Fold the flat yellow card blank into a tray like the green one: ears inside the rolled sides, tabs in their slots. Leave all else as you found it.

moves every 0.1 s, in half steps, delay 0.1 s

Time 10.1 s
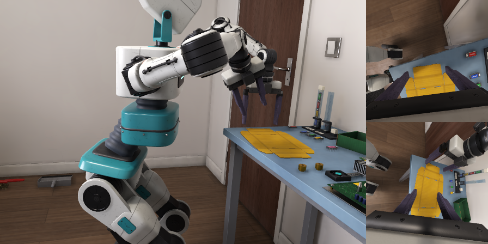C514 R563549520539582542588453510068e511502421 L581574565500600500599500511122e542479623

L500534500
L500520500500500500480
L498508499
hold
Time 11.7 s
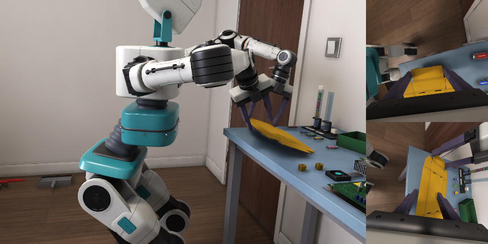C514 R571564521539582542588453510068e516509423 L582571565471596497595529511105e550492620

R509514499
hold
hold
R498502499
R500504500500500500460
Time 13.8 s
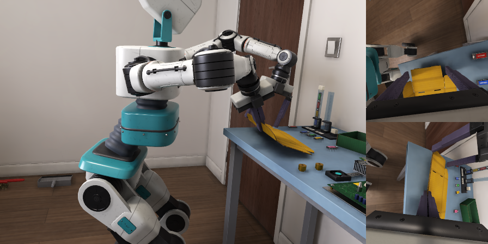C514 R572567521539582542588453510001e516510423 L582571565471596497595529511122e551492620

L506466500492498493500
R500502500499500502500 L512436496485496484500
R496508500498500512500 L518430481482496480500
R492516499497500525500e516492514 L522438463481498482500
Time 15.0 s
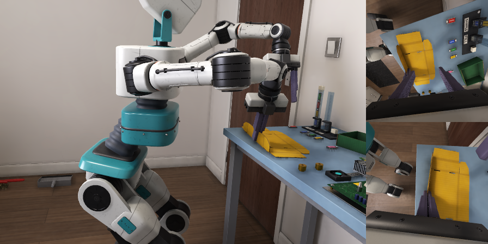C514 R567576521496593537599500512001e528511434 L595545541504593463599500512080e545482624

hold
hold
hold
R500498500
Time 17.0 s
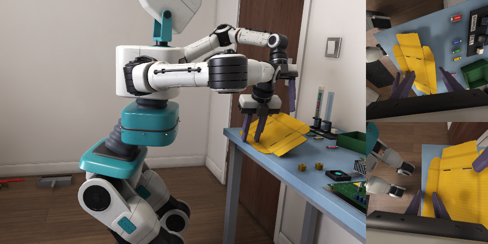C514 R562577520496593537599500512035e525512431 L593558540504593463599500512080e547487626

L500526500500500500460e503504499
L501506498500500500460
L500502500500500500460
hold
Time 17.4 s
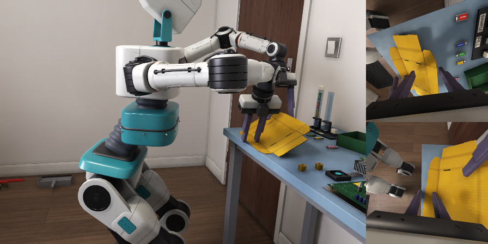C514 R562577520496593537599500512035e525512431 L593562540504593463599500512063e547488626

L500500500500500500460
L496504499499502502460
L496504499500502500460
hold
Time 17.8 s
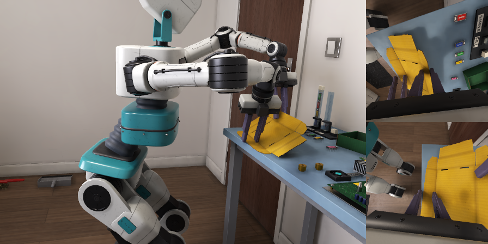C514 R562577520496593537599499512035e525512431 L593562540504593462599500512002e547488626

hold
hold
R497496501 L502502501
R500476500505500491500 L504510501501500498500
R504454501511500483540 L506522500502500494500
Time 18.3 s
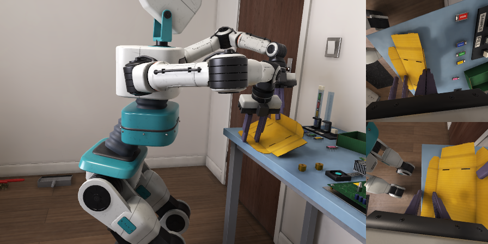C514 R562577520497593537599499512035e524511430 L593562540505593462599500511001e547488626

R515448501514498480540 L508532501501500492500
R529454502514498480540 L512540502502500490500
R543468505512498479540e485496488 L514542503502500490500
R551480506512498479540 L515540501502500490500
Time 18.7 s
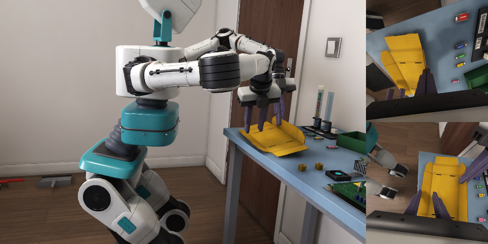C514 R567566520511588547598482512058e519510425 L595570540510592463599494512001e548491626

R547486505511500483540 L513534500501500492500e503500491
R537490503509500488540 L508526501502500494500e503498493
R521494501505500493538 L504514501501500496500e501500496
hold
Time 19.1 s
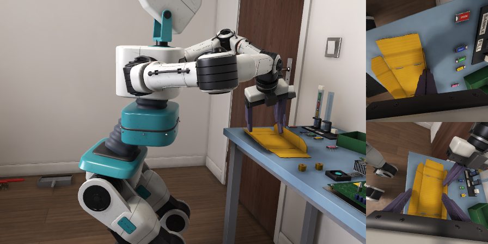C514 R576563521520583553595470511122e519512425 L597575540515592464599488511001e549490625

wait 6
R502502501
hold
hold
R500520500
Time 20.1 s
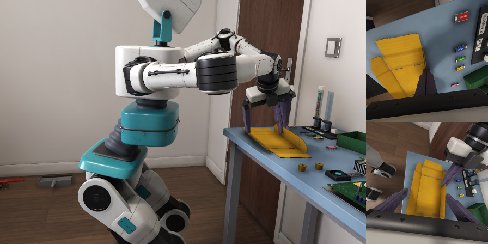C514 R576563521521582553595469511128e519512425 L597575540516592464599488511001e549490625

R498536499
R504534500
R515522501
R528510504
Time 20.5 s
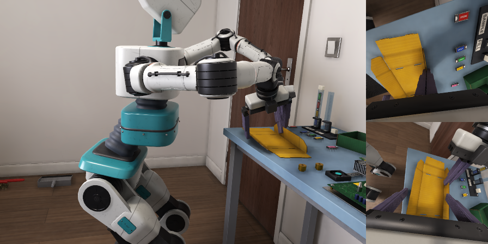C514 R577570521521582553595469511128e519515425 L597575540516592464599488511001e549490625

R537498505
R541492505
R543494505500500500500
R528508504500500511500
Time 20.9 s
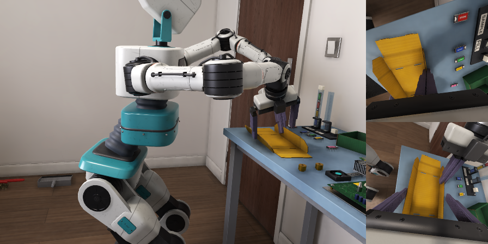C514 R585569522519583553595470511128e524515429 L598575540516592464598487512001e548490625

R513524500501500526500
R504534500502500535500
R502536501502500535500
R500528500502500524500
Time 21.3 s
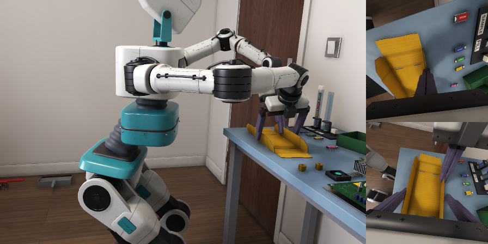C514 R586575523499584554599494512128e531519436 L598575540516592464598487512001e548490625

R502518501500500513483 L497514501501500503523
hold
R502504501
R503502499500502500500
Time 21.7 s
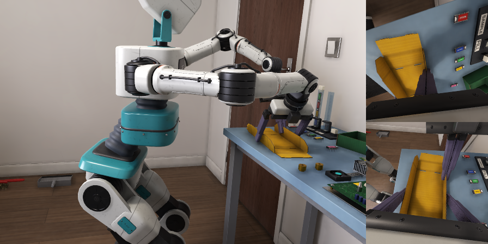C514 R586577523494584554599500512124e532520438 L598575541516592464599488512009e549490625

L498508499500502500500
hold
L500494500500500500540
R500502500500500500497 L500476500501500503540
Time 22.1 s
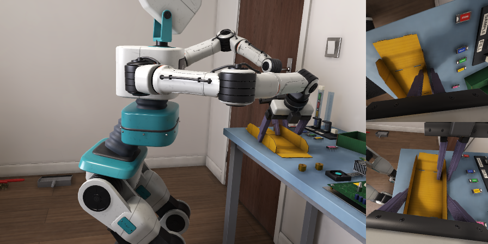C514 R586577523494584554599500511113e532520438 L597576541515592464599488511045e549491625

L497454501500500506540
L488436508501498509540
L475434521501500509540
L456462539503500510524
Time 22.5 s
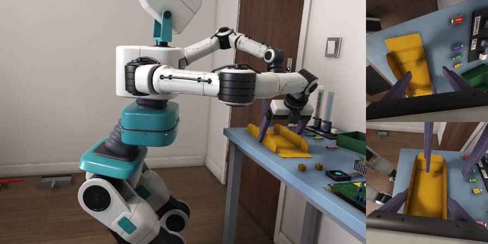C514 R586577522494584554599500511113e532520438 L595564543511593465599493512124e546487628

L441494550502500511500e470486551
R497500501 L446508548501500509500
L458510538502500507500
L475508521
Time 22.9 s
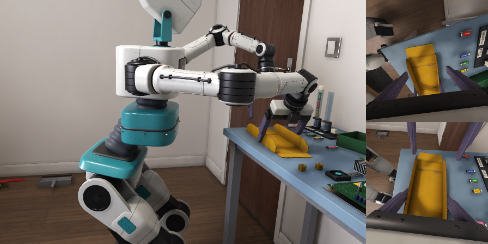C514 R586577523494584554599500511113e532520438 L583564553505594466599499512128e540486638

hold
hold
hold
L497516503
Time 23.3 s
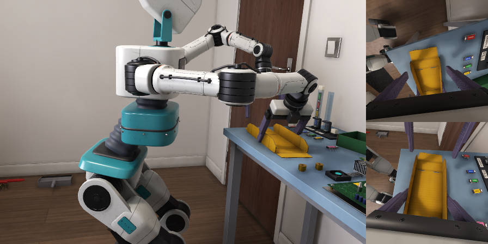C514 R586577523494584554599500511113e532520438 L582564554504594466599500512128e540486639

L494532504
L497544501
L498546499
L498538499500498500500
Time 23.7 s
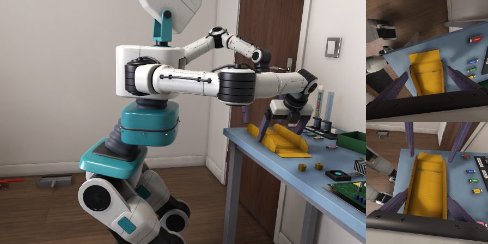C514 R586577523494584554599500511113e532520438 L581573554504594466599500512128e542489639

L501524498500496500460
L501512498500496500460
L500504500500498500460
hold
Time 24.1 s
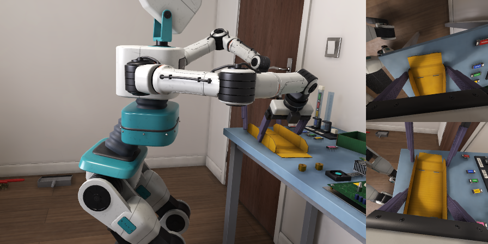C514 R586577523494584554599500511113e532520438 L581576554505594466599500514118e542490639

L500500500500500500460
L500500500500500500490
L500500500500500500493
hold
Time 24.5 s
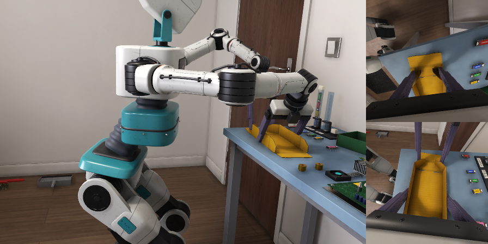C514 R586577523494584554599500511113e532520438 L581576554505594466599500514078e542490639

hold
hold
hold
hold
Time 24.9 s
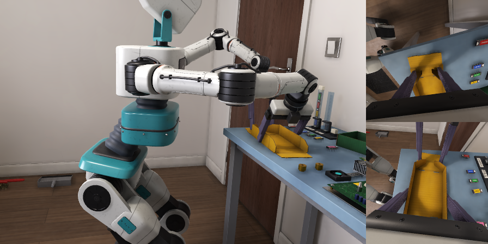C514 R586577523494584554599500511113e532520438 L581576554505594466599500514071e542490639

L501500496
L505500476e508494478
L507500453e518494458
L508500439e521496448
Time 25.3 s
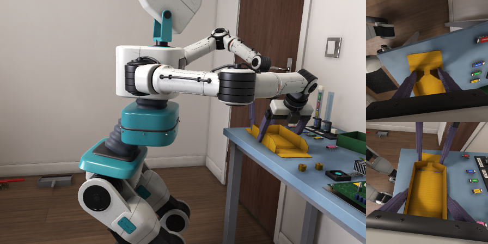C514 R586577522494584554599500511113e532520438 L582576549505594467599500514071e544489634

L508500439498500499509e521498448
R500500504 L506500455e514500463
L504500478
L501500492
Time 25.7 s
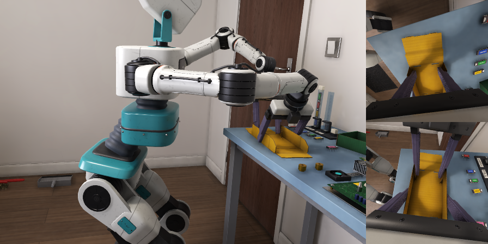C514 R586577523494584554599500511113e532520438 L583576539505594466599500514071e547489625

L499498504
L494494540
L488486583501506498490
L484472611501532485490
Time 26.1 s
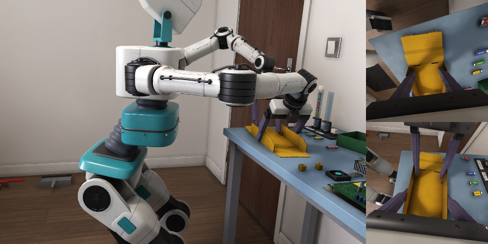C514 R586577523494584554599500511114e532520438 L582574548505594466599499513080e544489634

L484454607498562471460e436514615
L486464601499584461460e434532610
L487484593500596455460e436552598
R500502500 L489508569498600452460e449560575
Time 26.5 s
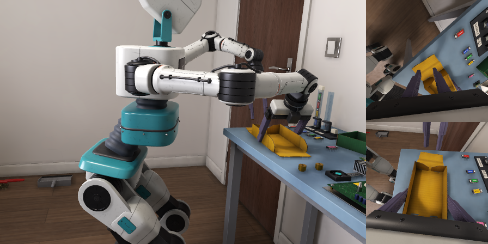C514 R586577523494584554599500511113e532520438 L579567570509591459586472457040e530496658

R500498500 L493524542498600452500e467558549
R501482498 L497538518500598455500e486546527
R500464500 L499544502499590457500e501536509
R500470500 L501528496500556472500
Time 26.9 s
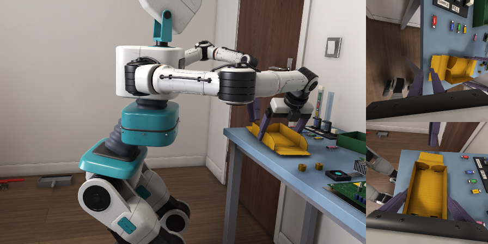C514 R586573523494584554599500511113e532518438 L578575575507587451522451416002e526507665

R500488500 L501510498500520489500
hold
L500500500
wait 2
R499500502 L502500484
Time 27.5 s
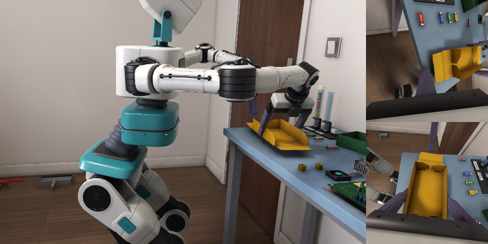C514 R586571523494584554599500511113e532518438 L579576575507586450512450414000e526508665

R499502504 L506502468
R499518504 L504502472
R499532502 L502498484500500500536
R500526506 L503484482
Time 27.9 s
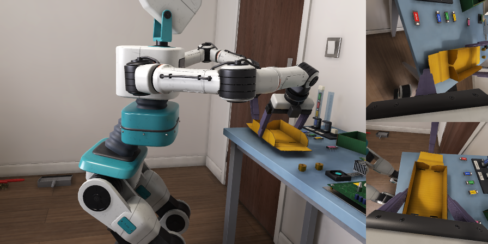C514 R586574522494584553599500511113e532519438 L579576570507587451512450414000e530506662

R500512506 L503472475
L505462470
R499502502 L505456463
L507462453
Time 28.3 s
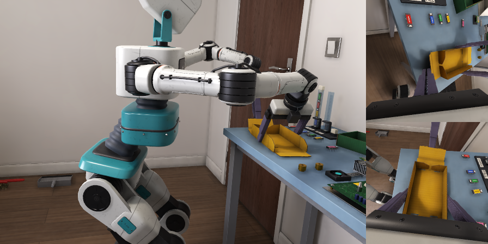C514 R586577523494584554599500511113e532520438 L580570565507587451512450414025e533503658

L509472448e527474461
Re501492503 L508488443e532478454
L510502440e532484454
L508518445
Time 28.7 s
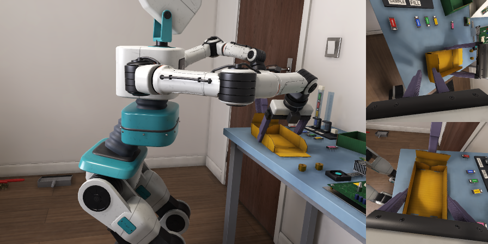C514 R586577523494584554599500511113e532519438 L582565553507587451512450414036e540498649

L507530458500500500494
L504536478
R499500502 L501536496502500501486
L499530504515500501500
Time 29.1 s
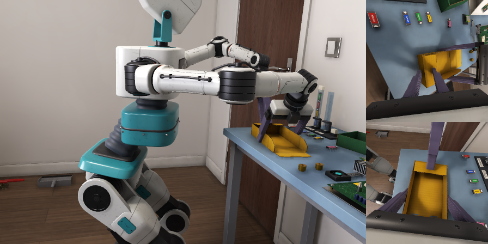C514 R586577523494584554599500511113e532519438 L583571545507587451512450414036e544500644

L499520504528500504483
L500516500535500504500
L500514500537500505500
L499508502537500505500e517468419
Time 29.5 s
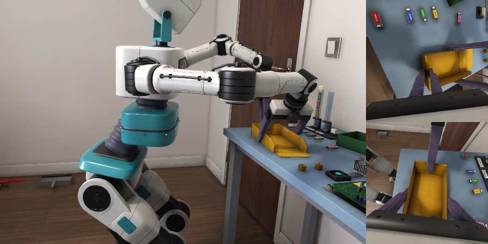C514 R586577523494584554599500511113e532519438 L583574546504595470513470405017e548494630

L499502504535500504500e513470419
L499498504532500506500
L499496504526498503492
L499496502515498501492
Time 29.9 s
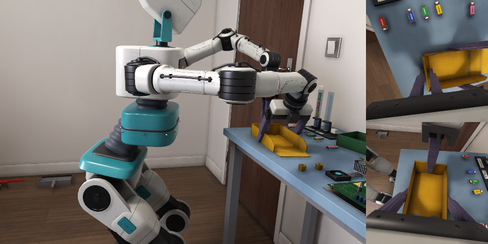C514 R586577523494584554599500511113e532519439 L582575547500600496513496401016e551489614

L500498500504500500484
hold
hold
hold
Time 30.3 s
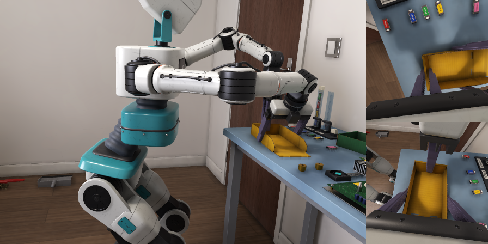C514 R586577523494584554599500512113e532519438 L582574547500600500513500401006e551489613

L501500498
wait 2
L501506498499498502506
L501512498
L501516498
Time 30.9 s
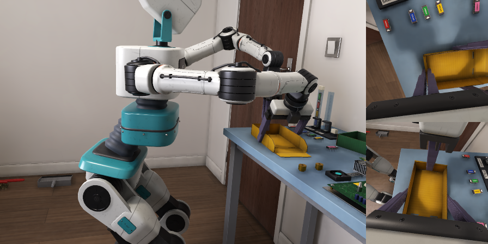C514 R586577523494584554599500512113e532519439 L582574547500600501513501401005e551489613

L501522498
R500500504502500501500 L501526498
L501530498498500499506
hold
